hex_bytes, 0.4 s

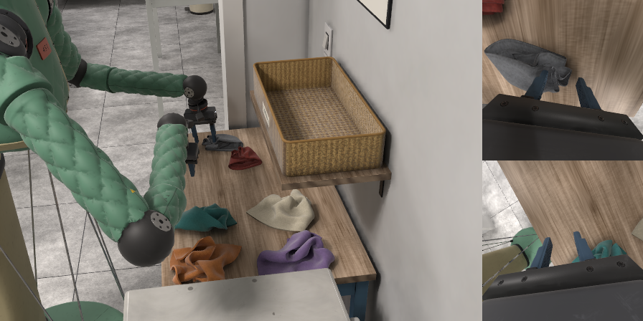R -207 970 1546, 4 93 38, 99 1 -13, 43. L -166 1064 1916, 12 99 -1, -99 12 11, 56. Base. Camera 1871, -2 52 86, 100 3 0

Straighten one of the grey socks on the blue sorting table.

8008008008008008009D17FF7E880083F7FE801AEF800800800
